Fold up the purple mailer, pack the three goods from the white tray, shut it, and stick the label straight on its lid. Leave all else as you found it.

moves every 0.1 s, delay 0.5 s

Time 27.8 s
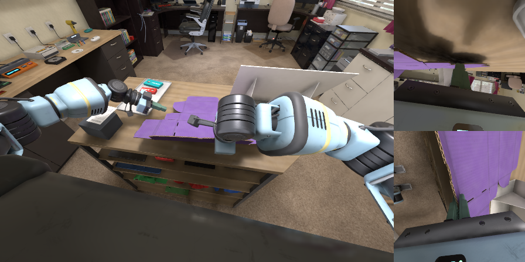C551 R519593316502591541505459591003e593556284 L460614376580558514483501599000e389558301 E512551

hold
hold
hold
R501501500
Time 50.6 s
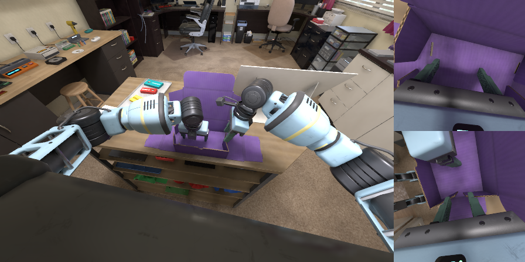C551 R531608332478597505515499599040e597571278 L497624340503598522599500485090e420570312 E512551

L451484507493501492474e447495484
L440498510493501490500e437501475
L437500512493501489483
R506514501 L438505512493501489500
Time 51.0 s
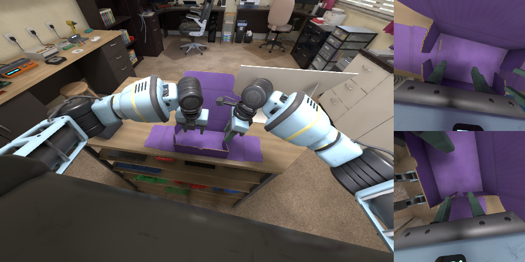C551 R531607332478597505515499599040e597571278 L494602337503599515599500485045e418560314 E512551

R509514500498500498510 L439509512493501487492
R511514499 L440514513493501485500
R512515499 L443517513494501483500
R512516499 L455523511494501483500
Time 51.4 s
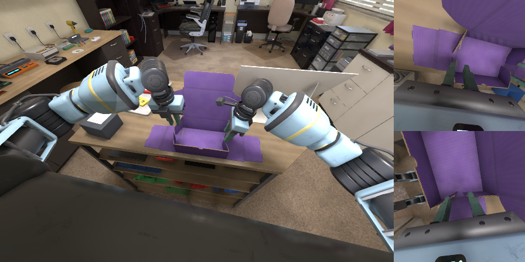C551 R531608332478597505515499599040e597571278 L474598340515599507598487484013e401559308 E512551

R512516499498501499509 L469528509495500483500
R511516498 L487535506496500483500e494511488
R511517498 L501539503497500483500e500515493
R509517498498500498500 L515530500498500487500
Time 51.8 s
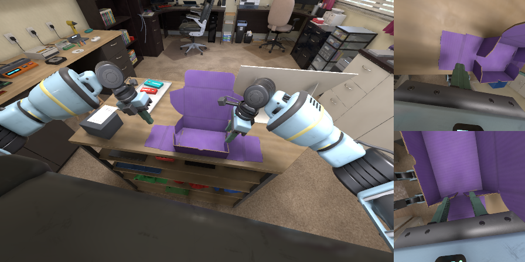C551 R533607332478597504514499599047e598571278 L448602345535594497593465485000e379559293 E512551

R507516498 L522518498499500492500
R505515498 L516508499
L507503500500500499500
hold
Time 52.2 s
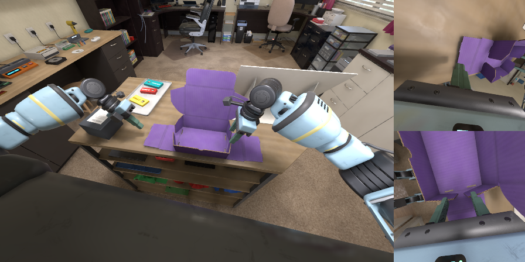C551 R537607331478597504515499599053e601571275 L437616347560579491578439488000e372564283 E512551

hold
R496514499 L506498500
R493513500 L513494499
R489513501 L513492499
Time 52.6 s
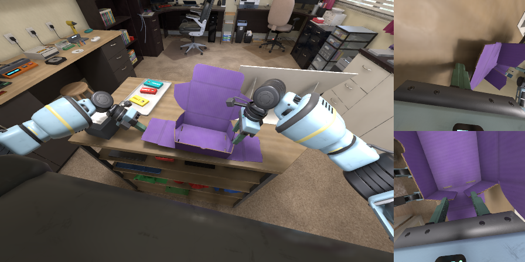C551 R539607331479598504515499599053e602571274 L443621346566574490574433489000e373568283 E512551

R486514501 L510491499
R485514501 L508491499
R485514501 L508491500
R489515501 L512495499
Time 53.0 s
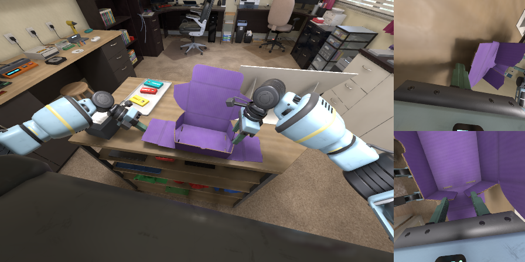C551 R538607331479598504515499599053e602571275 L446620345566575490574433489000e374568284 E512551

R494515501 L517501499
L517512499
L515520499
L511513499502501499500
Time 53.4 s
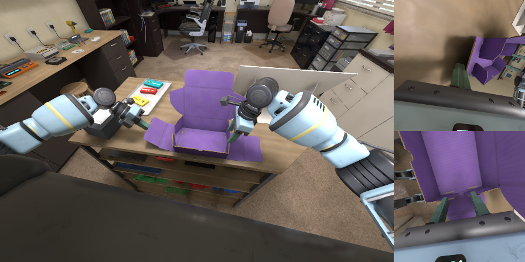C551 R534607332479598504515499599052e599571277 L449616345566574491574433489000e374567284 E512551

L509499499504500499500
L509487499504500499500
L511482498503500500500
L513481498503500500500
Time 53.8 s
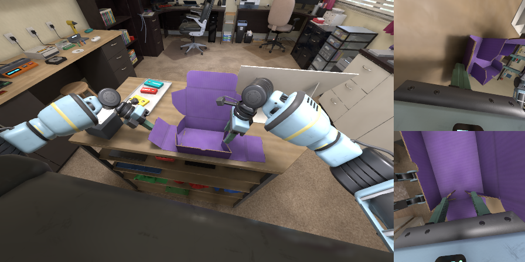C551 R531608332478598504515500599055e597571277 L455618344566574490574433489000e376569286 E512551

L515482498503500500500
L517482498504500500500
L517484498504500500500e502493506
L511490498502500500500e501495504
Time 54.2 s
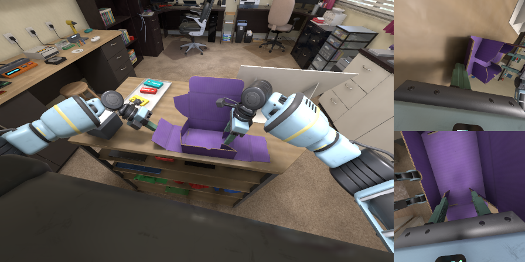C551 R531609332479598504515500599056e597572277 L458614343567574494573433485000e376569285 E512551

hold
hold
hold
hold
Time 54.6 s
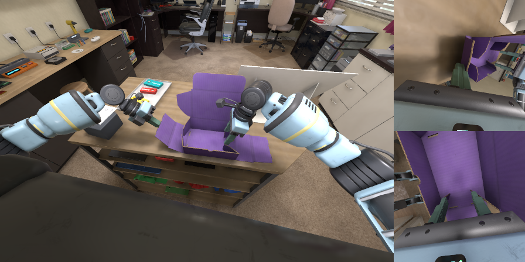C551 R531609332479598504515500599056e596572277 L465607342566575497573435482000e376566287 E512551

hold
L501501499
hold
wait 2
L489501502494499501500
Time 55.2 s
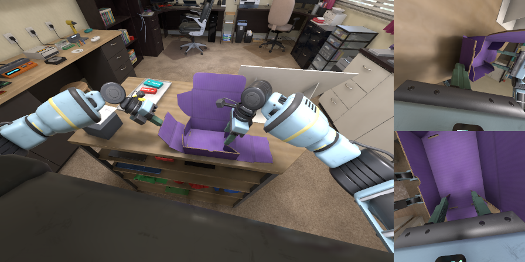C551 R531609332479598503515500599056e596572277 L466606342566575498573435482000e376566287 E512551

L477499503490499503500
L472491504493499505500
L478483503498499508500
L496471501501499513500
L517466497503500517529
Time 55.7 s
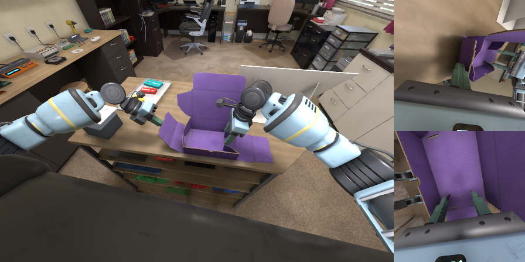C551 R531609332479598503515500599056e596572277 L466606342566575498573435482000e376566287 E512551

L539477493507499520500
L553493491511498522540
L561502491513498523532e557493542
L562506492513498521530e566492540
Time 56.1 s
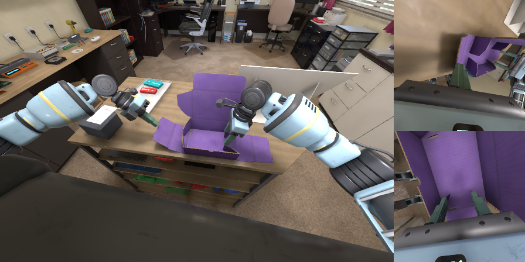C551 R531609332479598503515500599056e596572277 L456602343561579492578439489000e375562287 E512551

L561512494511498518500e571495533
L558519497508498514507
L545525499506498510500
L530533499504499507500
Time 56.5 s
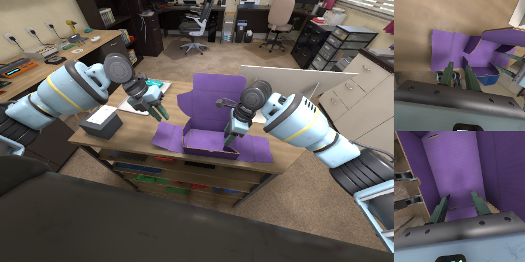C551 R531609332479598503515500599056e596572277 L473593340532595503594469485042e394557304 E512551

L514541500
L504544501
L499540500
L499533500e498513496
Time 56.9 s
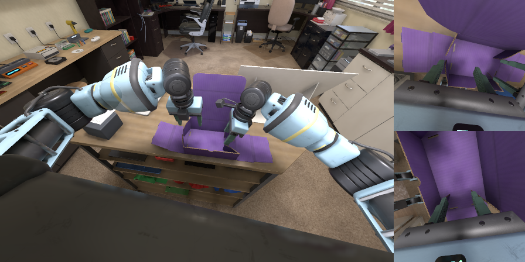C551 R531609332479598503515500599055e596572277 L496598338509598517599493485070e416556314 E512551

L500525500
L500518501
L500510500
hold
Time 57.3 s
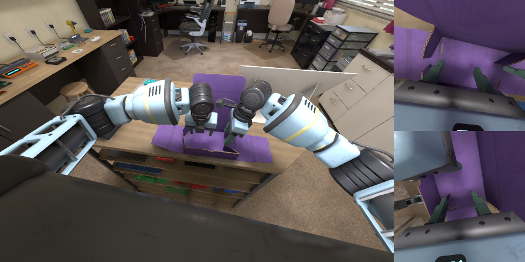C551 R531609332479598503515500599056e596572277 L504614338503598520599500486070e427564314 E512551

hold
R501500500 L495509501
R501497500 L490509501
R501495501 L485509502
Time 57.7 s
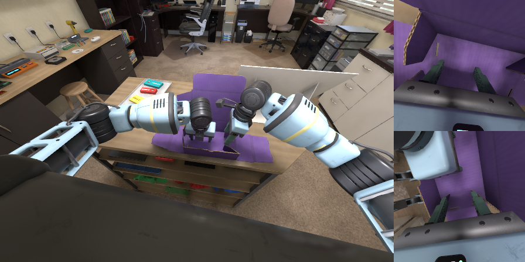C551 R531609332479598503515500599056e596572278 L504624338503598521599500486070e427568313 E512551

R499495501 L483510503
R499497500 L482510503
R500497500500500500511 L482510503
R503496501 L485510503
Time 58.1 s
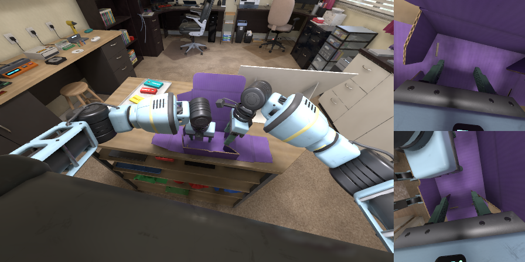C551 R531609332479598503515500599056e596572278 L503624338503598521599500486069e426568313 E512551

R507496501500500499522 L487510503
R510497501
R511496502499500499517
R509492506498499500500
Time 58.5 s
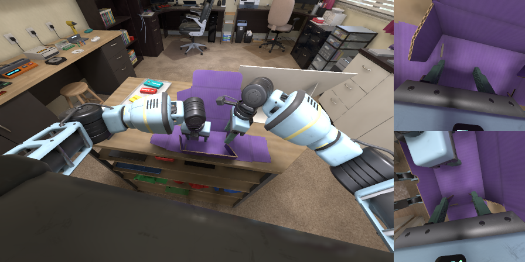C551 R531606332479598503515500599062e596571278 L498624339503598521599500485067e421568312 E512551

R507489510497499501513
R506487513496499501500
R505489513496499500500
R503493510497499500500
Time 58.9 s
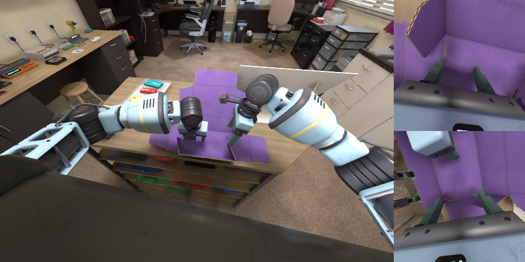C551 R534604331479598503515500599090e598570277 L497624339503598521599500485068e419568312 E512551

hold
L494510501500499500500
R499500501
hold
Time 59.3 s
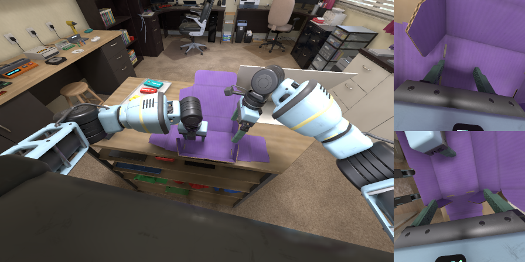C551 R538599336478598497514506599110e596565280 L496624339503598521599500485068e419568312 E512551

hold
hold
hold
hold
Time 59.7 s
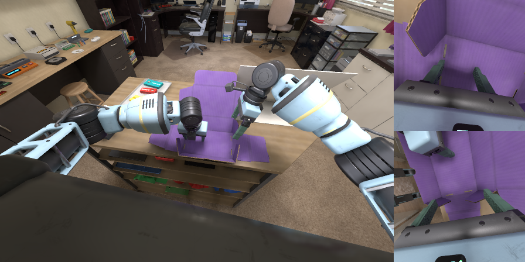C551 R538598337478597496513507599110e595565281 L496624339503598522599500486068e419568312 E512551

R499500502
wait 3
R508505502497500500500 L496510501499500500491
R515509503495500500500 L496510501499500500482
R512512503 L498510500
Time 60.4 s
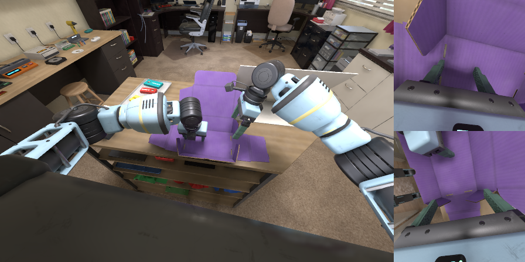C551 R538598337478597496514507599110e595564281 L496624339503598522599500486068e419568312 E512551

R505512502498500501500 L501510500499500500486
R502511500
R500508498 L502511499
R499508492498500500500
R498507486496500500500
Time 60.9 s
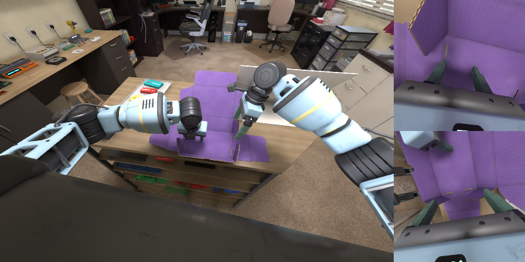C551 R542600337478597492514511598110e596565280 L496624340503598522599500486054e419568312 E512551

R498508484495500500500
R498509484495500500500e506505496
R498511484495500501500e506505495
R498512485
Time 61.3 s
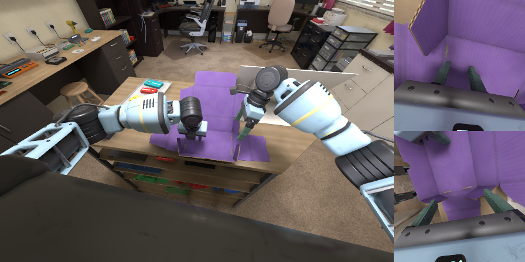C551 R543602338477597492514511598109e597566280 L496624340503598522599501486042e419568312 E512551

R499512490498500500500
R499512495501500499500
R500511499503500499500
R501511500503500500492
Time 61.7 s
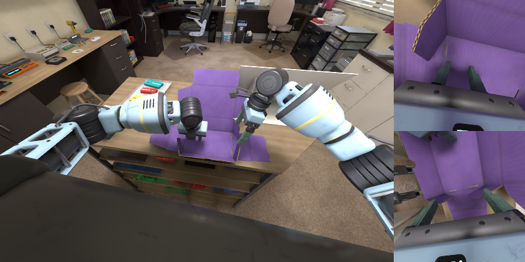C551 R542603331477597491514513598108e601568277 L496623340503598522599500486042e420568312 E512551

R500510502502500500500
R500510504501500499487
R499511506502500499500
R499511507502500499490
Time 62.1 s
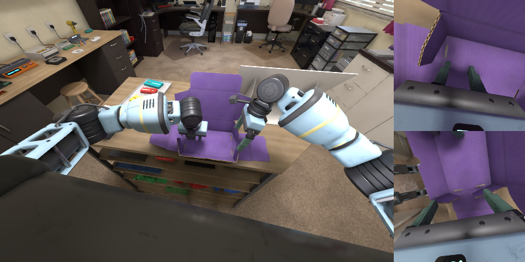C551 R541604327478597493514510598108e603569275 L496624340503598522599500486042e420568312 E512551

R499512507503500499500
R499512506503500499492
R498513505503500500500
R497512505503500500495
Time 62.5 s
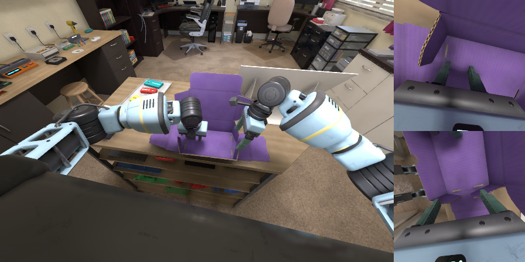C551 R541605328478598497514506599089e604570274 L496624340503598522599500486042e419568312 E512551

R497514505
R496515504500499499496
R496517504
R497517504
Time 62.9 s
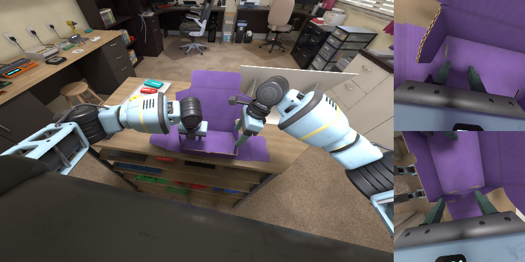C551 R541606330479598501515502599069e603570275 L496624340503598522599500486042e420568312 E512551

R498517504499500500500
hold
hold
R501517503 L501511499498500500500
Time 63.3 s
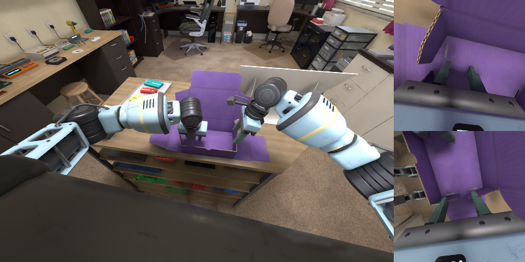C551 R540606332479598504514499599055e602570275 L496624340503598522599500486041e419568313 E512551

hold
R501517502
R501517501497499500510
R500517500
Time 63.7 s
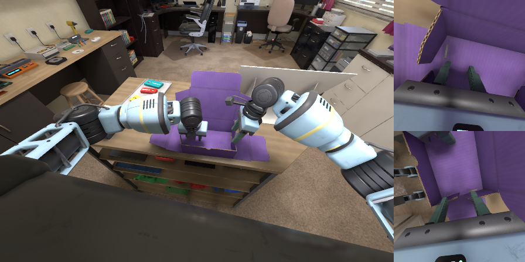C551 R539607332479598504514499599054e602570276 L496624340503597522599500486041e420568313 E512551

R500518500496499500512
R499520499
R499521499496500500500
hold
R500521500
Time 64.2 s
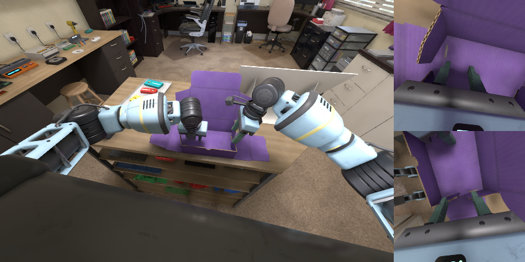C551 R539606332479598504514499599060e602570276 L496624340503597522599500486041e420568313 E512551

hold
hold
L502482498496500500493e501488504
L501454497494499501488e501475508
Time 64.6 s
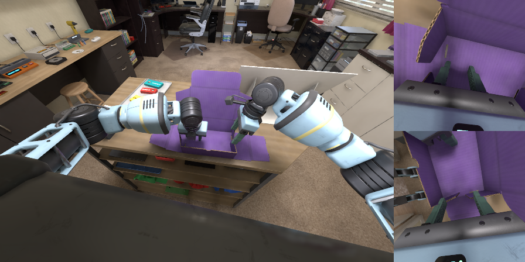C551 R538606332478597502514501599064e601570276 L496624340503597522599500486041e420568313 E512551

L498435501495499500500e499468508
L490443500494500499490e491473504
L470463503493501494500
L449486506492501490491
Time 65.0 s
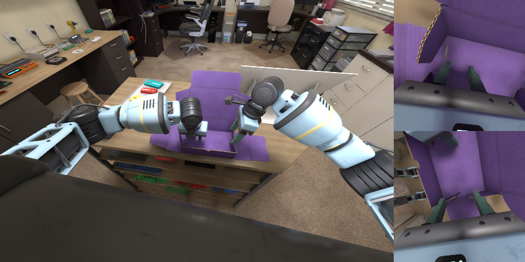C551 R538606332477597502514501599064e601570276 L496623340503598521599500486041e420568313 E512551

L437499509491501488500
L436504509492502487497
L437510510493501485500
L440516512493501483495e447501458
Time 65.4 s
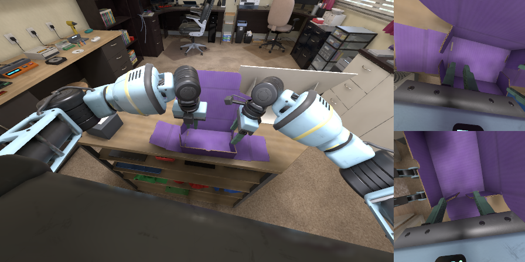C551 R537606331477597502514501599064e600570276 L490598339506599512599496486019e413556314 E512551

L445521512493501482500e458500461
L451526511494500482500
L471532508496500483500
L491537505497500483500
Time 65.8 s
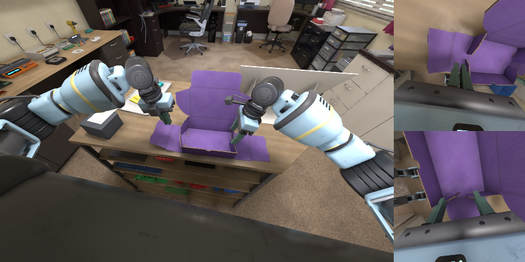C551 R537606331477597502514501599064e601570276 L467598341523597502596477486004e392558304 E512551

L506537502497501484500
L511531501498500487500
L509519502499500492500
L504508502
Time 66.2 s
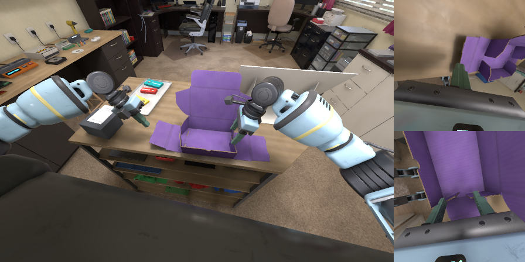C551 R538606331477597502514501599064e601570276 L444609345551586494585449489000e372560285 E512551

hold
hold
hold
hold
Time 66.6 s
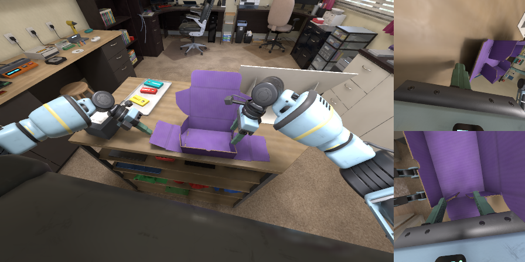C551 R537606331477597502514501599064e601570276 L446621344566575492574434490000e373566283 E512551

L501502503
L502502504
hold
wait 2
L510497501
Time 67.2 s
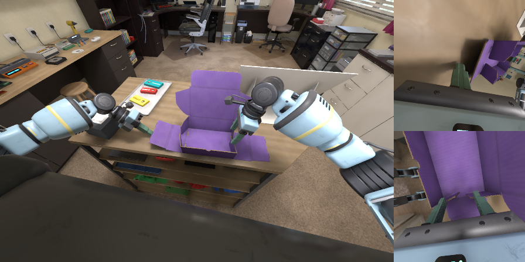C551 R537606331477597502513501599064e601570276 L446621345566574492574433490000e373567284 E512551

L519492499
L521488499
L517486500501500500500
L515484500502500500500
L514484500503500500500
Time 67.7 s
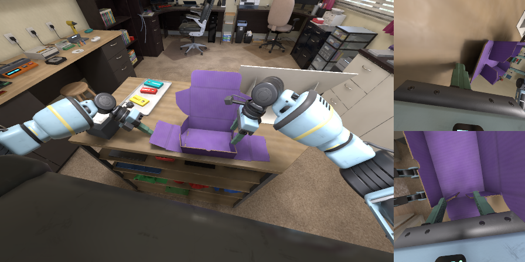C551 R537606331477597502513501599064e601570276 L446621345566574492574433490000e374567284 E512551

L514483500503500499500
L514484500502500499500e500493503
L515484500502500500500
L516484500503500500500
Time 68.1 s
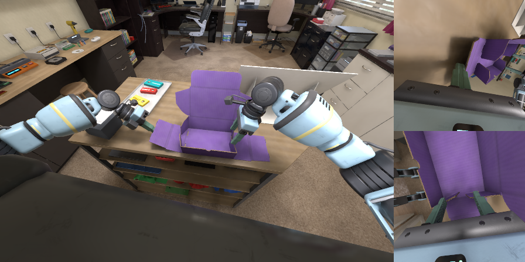C551 R537606331477597502513501599064e601570276 L454615344566574492574433489000e375566286 E512551

L517486500503500500500
L518487500502500501500
L519488500502500501500
L519489500503500501500
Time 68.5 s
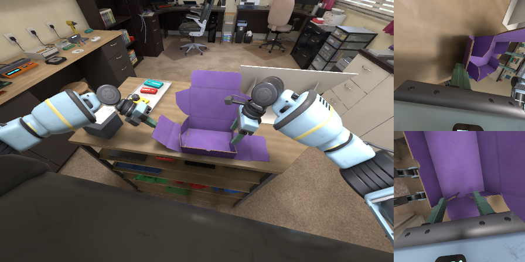C551 R537606331477597502513501599064e601570276 L460608343567574496573433486000e375564287 E512551

L520491499503500501500
L519492499502500501500
L513496500
L505499502500500500500
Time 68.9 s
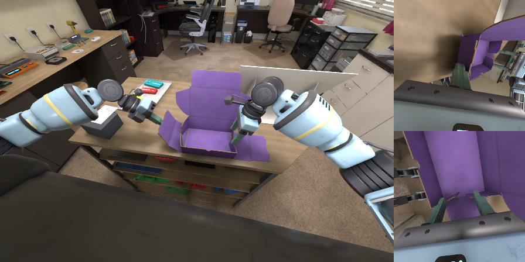C551 R537606331477597502513501599064e601570276 L467601342566575499574435484000e377563290 E512551

hold
hold
hold
R503522500496500499494 L509501502501500500500
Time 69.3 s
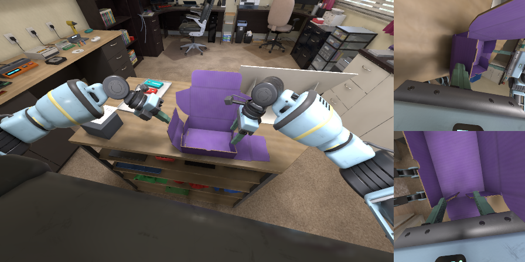C551 R537606331477597502513501599064e601570276 L475597341565576502575436481000e380563293 E512551

R503523500495500499485 L516499501502500501500
R503521500495500499500 L520498499502500501500
R503519499495500499500 L519500499502500501540
L515510501503500502540
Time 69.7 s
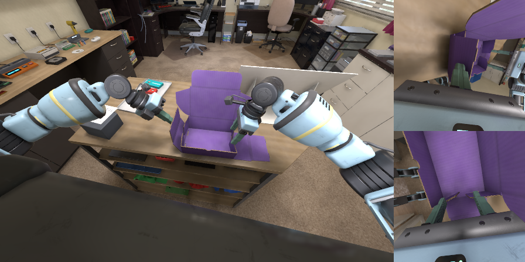C551 R537606331477597502513501599064e601570276 L475597341565576502575436481000e380563293 E512551

R503520500 L511518504503499504540
L511522505503499504540e508504505
L511523505504499504540
L507515504503499502537
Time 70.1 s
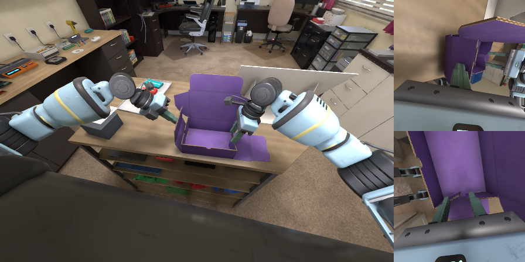C551 R537607331477597498513505599045e599571277 L481596340564576505575438479000e384564296 E512551

L504506503501500501500
L502502502
R504520500498501498497
hold
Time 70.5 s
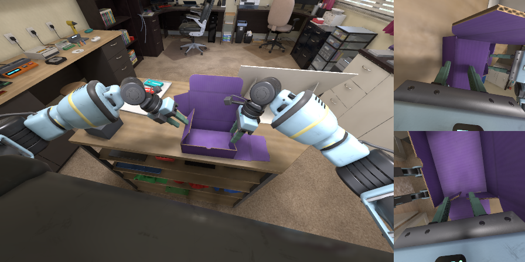C551 R537608331477597496513507599044e599571277 L486603341561579509578442477056e387566298 E512551

R503519500
R503518500499500499505 L505505502502499503481
L513510503507497507500
L516515505512495513466
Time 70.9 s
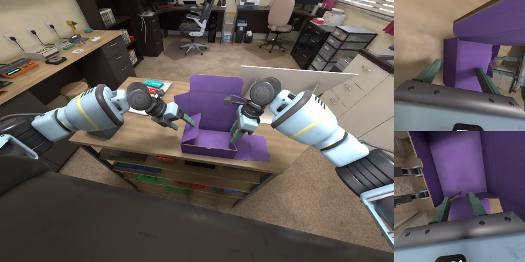C551 R537608331477597496513507599044e599571277 L487605342559580511579444476086e388566298 E512551

L512519508518492520500
L506520510520489523486
L502522510518488522500
L502523509514489519490
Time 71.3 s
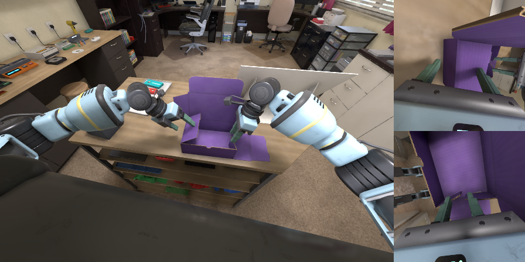C551 R538608331477597495513508599038e599571277 L488605342558580512580445476084e388566299 E512551

L499519510510490515492
L499516509505494509490
L496510507502497504490
L495506505500500500490e495498500
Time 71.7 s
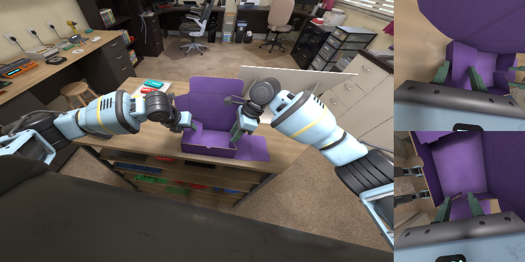C551 R538608332477597495513508599039e599571277 L492612344529586541595479477043e403569306 E512551

L494505504499500500490
L493505504499499501490
L493506504499499501490
L494508504499499502490
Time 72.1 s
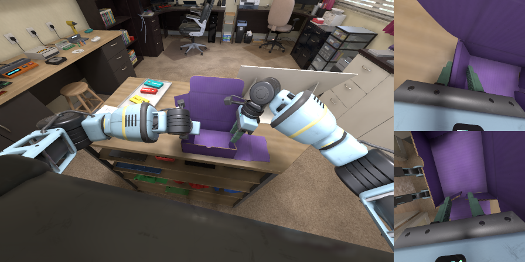C551 R538608331477597495513509599039e599571277 L490617347507584554599500487027e410571309 E512551

R502518500 L494510504499499503490
L494512504
L494514504
L494516504
